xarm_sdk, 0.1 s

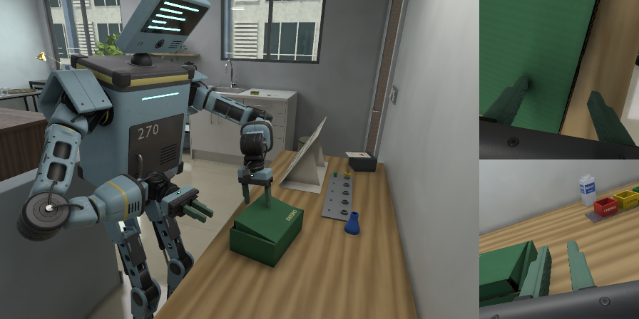R 428 -167 162, 98 -2 -18, -3 -100 -3, 21. L 471 70 109, 14 -1 -99, -99 1 -14, 73. Base. Camera 889 -752 614, -48 80 -35, 85 52 2
right.set_servo_cartesian([428.3, -166.6, 161.8, -171.3, -79.6, -10.2])
right.set_gripper_position(162)
left.set_servo_cartesian([470.6, 70.1, 108.9, -171.8, -0.4, -90.5])
left.set_gripper_position(562)
base.move(0.0, 0.0, 0.0)

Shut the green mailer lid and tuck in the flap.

right.set_servo_cartesian([428.5, -166.5, 161.9, -171.3, -79.6, -10.2])
left.set_servo_cartesian([467.9, 70.3, 96.1, -175.7, -0.2, -90.5])
left.set_gripper_position(539)
base.move(0.0, -0.2, 0.0)
